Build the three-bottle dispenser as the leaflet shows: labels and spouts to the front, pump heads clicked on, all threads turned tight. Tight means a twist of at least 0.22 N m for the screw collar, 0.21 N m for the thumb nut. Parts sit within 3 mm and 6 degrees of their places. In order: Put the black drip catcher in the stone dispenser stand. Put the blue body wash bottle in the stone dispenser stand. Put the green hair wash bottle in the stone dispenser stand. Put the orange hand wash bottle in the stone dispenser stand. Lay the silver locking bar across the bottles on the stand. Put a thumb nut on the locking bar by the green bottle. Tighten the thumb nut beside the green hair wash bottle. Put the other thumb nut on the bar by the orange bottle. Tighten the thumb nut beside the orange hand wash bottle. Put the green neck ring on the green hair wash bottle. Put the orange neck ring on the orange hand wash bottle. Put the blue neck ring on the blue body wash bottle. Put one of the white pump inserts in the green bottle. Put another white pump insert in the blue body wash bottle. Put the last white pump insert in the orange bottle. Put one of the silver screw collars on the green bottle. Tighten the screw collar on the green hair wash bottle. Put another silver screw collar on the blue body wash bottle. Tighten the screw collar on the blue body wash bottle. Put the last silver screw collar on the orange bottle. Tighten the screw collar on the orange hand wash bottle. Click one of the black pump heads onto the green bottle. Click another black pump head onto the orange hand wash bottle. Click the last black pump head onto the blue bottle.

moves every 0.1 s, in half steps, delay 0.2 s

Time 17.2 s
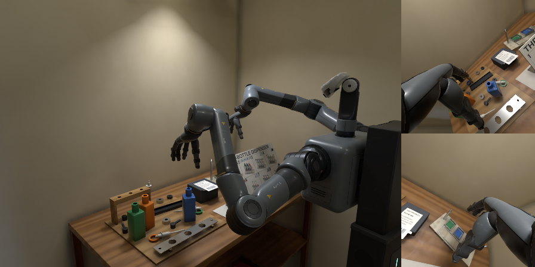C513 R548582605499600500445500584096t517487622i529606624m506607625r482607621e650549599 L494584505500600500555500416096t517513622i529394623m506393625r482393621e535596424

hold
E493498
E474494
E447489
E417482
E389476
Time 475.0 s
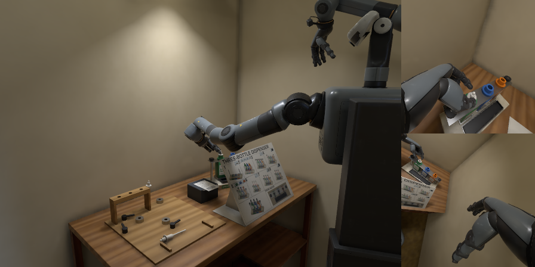C513 R640488563535592482490522597096t517487622i529606623m506607625r482607621e701466508 L529611631573568499510488401011t517473624i525435625m506456575r487460566e538567530

hold
hold
hold
hold
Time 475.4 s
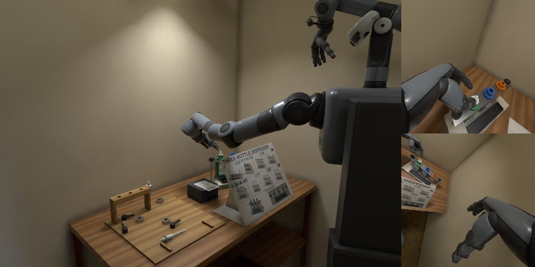C513 R640488563535592482490522597096t517487622i529606623m506607625r482607621e701466508 L526606631573568499510488401011t517473624i525435625m506456575r487460567e537565531

L500498500e496492500
Le489484498
Le483476496
L499500498502500499500e482474495
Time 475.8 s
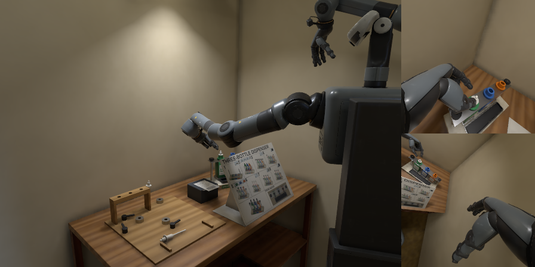C513 R640488563535592482490522597096t517487622i529606623m506607625r482607621e701466508 L526606631573568499509488401011t517473624i525435625m506456575r487460567e536564531

Le485476495
L497498499500500500500
L498498501
hold
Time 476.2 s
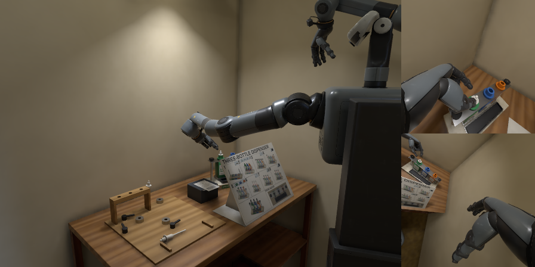C513 R640488563535592482490522597096t517487622i529606623m506607625r482607621e701466508 L526606631574568499509488401011t517473624i525435625m506456575r487460567e533559530

hold
hold
L488506470t500498500i500502500
L475514440t500497499i500504499
L466520417t500493499i499508498m500500498r500500498e467500426
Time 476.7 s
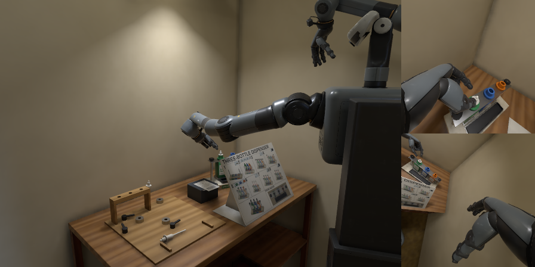C513 R640488563535592482490522597096t517487622i529606623m506607625r482607621e701466508 L526606631574568499509488401011t517473624i525435625m506456575r487460567e533558530

L461520411t500499500i500501500m500500501r500501500
L460522405i500498501m500500501r500500501
L461522406r500500501
L463522410
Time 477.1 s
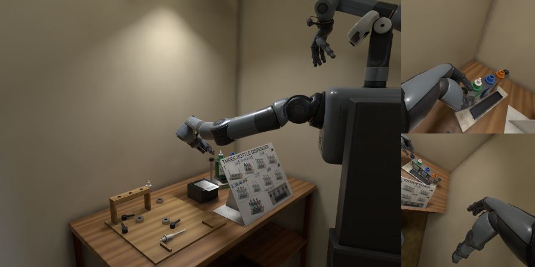C513 R640488563535592482490522597096t517487622i529606623m506607625r482607621e701466508 L519610615573568499509488401003t517468623i525440624m506456574r487460566e527559515

L464524407
L462522408e494498442
L462522408e495494448
L461524406
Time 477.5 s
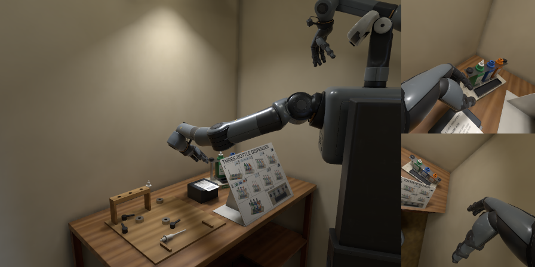C513 R640488563535592482490523597096t517487622i529606623m506607625r482607621e701466508 L510615595573568499509488401007t517470623i525437625m506456575r487460567e524559499

L463524405499500498500
L464524407499492498500
L464522407498484501500
L463522405498478504500e508494428
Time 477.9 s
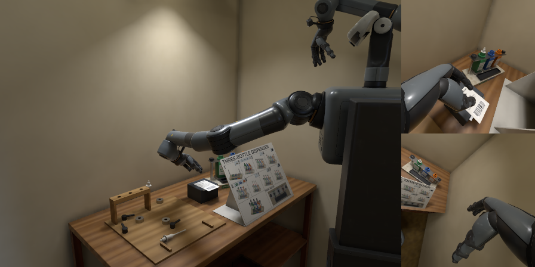C513 R640488563535592482490522597096t517487622i529606623m506607625r482607621e701466508 L502620574573568499510488401007t517470623i525437625m506456575r487460567e524559488

L463522405498476504500e514490426
L463522402498474504500e518492429
L464522404499472503500e521494434
L465524406498474501500e525498443
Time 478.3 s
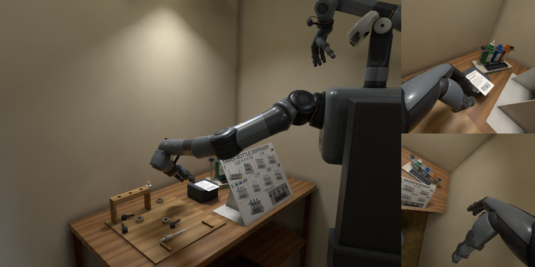C513 R640488563535592482490522597096t517487622i529606623m506607625r482607621e701466508 L493625554571570509525487404007t517470623i525437625m506456575r487460567e526558472

L464524407497474502500
L464524407497472502500
L465522406497472502500
L465522406497474502500e533518467
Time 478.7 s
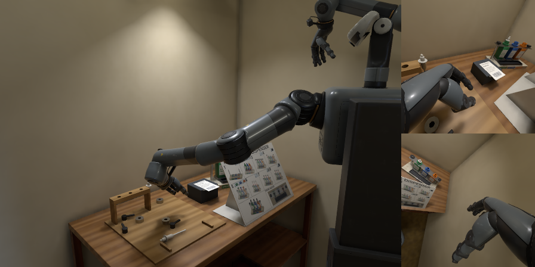C513 R640488563535592482490522597096t517487622i529606623m506607625r482607621e701466508 L484630533566571523545487412007t517470623i525437625m506456575r487460567e531558459

L464524404495474503500e528516473
L466524407497474502500e520508480
L465522406497472502500e515504483
L465524406497472502500
